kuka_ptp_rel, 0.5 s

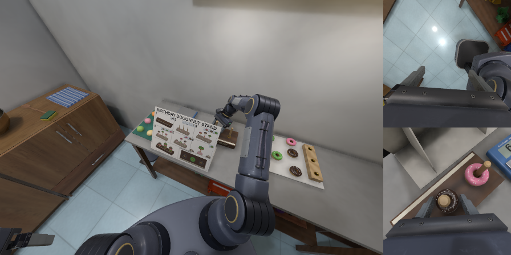R joints 19 54 -9 62 13 76 47, 540 -323 862, -13 49 -86, 97 26 0, 66. L joints -13 -43 -27 121 -38 94 -12, 142 401 1086, 0 0 -100, 0 -100 0, 110. Torso joints 519. Base. Camera 47 -21 1530, 63 -17 -76, -26 -96 0

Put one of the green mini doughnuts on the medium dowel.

R: PTP_REL {A1 -0.45, A2 -1.42, A3 -0.09, A4 0.04, A5 -0.09, A6 1.33, A7 0.54}
R: GRIP(73.3)
